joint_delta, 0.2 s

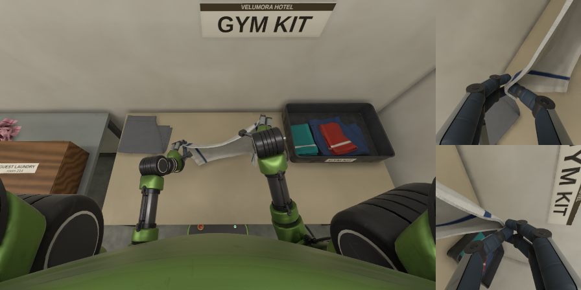R joints -20 -13 139 -16 -103 26, 491 -180 426, 89 -22 -40, 39 -7 92, 0, tips 0 0 143, 12 4 146, -12 -4 144. L joints -1 -24 120 24 -74 11, 466 158 263, 87 -12 -48, -48 -46 -75, 0, tips 0 6 145, 12 -4 147, -12 -4 147. Torso joints 844. Base. Head 0 64. Camera 94 0 1028, 44 0 -90, 0 -100 0

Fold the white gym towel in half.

R572431511561554424500t500526482i500476486m500482488 L479480551440463495500t500468478i500527484m500526485 B500500500
